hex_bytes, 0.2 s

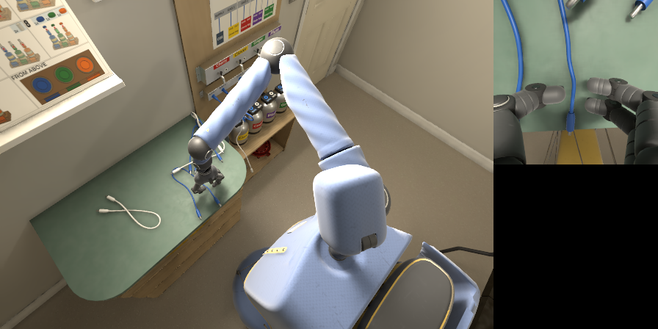R -132 1116 481, 0 100 1, 79 -1 61, 26, tips 0 -25 159, 15 24 160, -15 24 160. Base. Camera 1950, 4 88 48, 100 -5 0

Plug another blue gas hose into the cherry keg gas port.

6BD7E56758068027E8D49800800800800800800800800800800800800
